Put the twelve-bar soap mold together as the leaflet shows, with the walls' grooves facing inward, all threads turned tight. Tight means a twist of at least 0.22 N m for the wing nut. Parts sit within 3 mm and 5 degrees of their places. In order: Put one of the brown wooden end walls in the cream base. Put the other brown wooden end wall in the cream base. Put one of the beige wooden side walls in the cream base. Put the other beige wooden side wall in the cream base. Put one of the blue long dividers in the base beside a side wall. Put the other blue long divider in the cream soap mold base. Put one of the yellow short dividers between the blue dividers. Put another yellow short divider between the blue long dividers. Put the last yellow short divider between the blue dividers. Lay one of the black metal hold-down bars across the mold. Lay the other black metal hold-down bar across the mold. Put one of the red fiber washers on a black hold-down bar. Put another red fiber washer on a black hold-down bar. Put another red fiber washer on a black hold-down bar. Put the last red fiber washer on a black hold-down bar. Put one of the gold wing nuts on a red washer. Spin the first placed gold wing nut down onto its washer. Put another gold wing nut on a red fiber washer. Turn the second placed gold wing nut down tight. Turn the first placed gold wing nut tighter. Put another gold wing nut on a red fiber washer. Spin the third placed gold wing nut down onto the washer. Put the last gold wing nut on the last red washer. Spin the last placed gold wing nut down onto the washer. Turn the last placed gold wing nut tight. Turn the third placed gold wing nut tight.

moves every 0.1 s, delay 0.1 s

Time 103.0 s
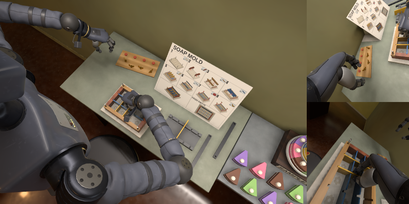C567 R474748349498600501425498566000t515536624i524550625m507552625r489543556l478542551e528682265 L443713412500600500402500479037t515479625i523428626m506427625r490460566l479461560e342644404

Rt500499500i500502500m500502500
R501499499t500498500i500504501m501503500e502496501
R501494499t500497500i501506501m500505500
R502486500t501493499i501513500m500509500r500499502l500500502
R505478499t501487500i501523500m500516501r501497503l500500503
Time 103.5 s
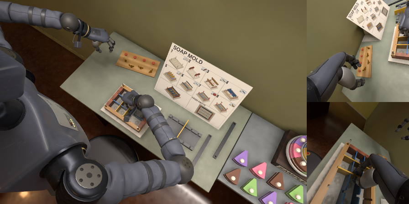C567 R474746348498600501425498566006t514532624i523550626m507555625r489543556l478542551e529681265 L443713412500600500402500479037t515479625i523428626m506427625r490460566l479461560e342644404

R511473495500499500500t500491500i500519500r500498506l500499504
R525476488500498500500t500496500i500512499r500499504l501499504
R540481481500498500500i500502499r500500503
R551488476500497500500m499501500r500500502
R556494474500497500500r500500502l500500502
